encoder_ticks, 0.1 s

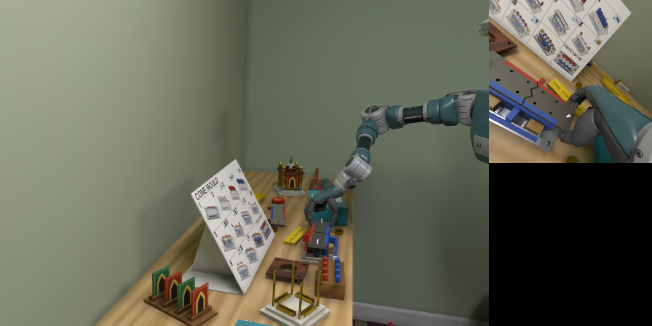R joints 75 43 -107 104 -149 67 -82, 551 -135 66, 0 0 -100, 97 -25 0, 52, tips 15 13 124, 24 80 126, 7 80 125, -10 40 60, -21 40 54. Torso joints 766. Base. Camera 878 1292 617, -4 -97 -24, -100 3 3
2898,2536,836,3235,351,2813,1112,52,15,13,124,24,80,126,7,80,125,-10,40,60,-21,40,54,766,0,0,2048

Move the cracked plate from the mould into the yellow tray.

2901,2533,836,3236,355,2821,1109,37,16,25,124,24,75,125,6,73,124,-10,41,58,-21,40,53,766,0,0,2048
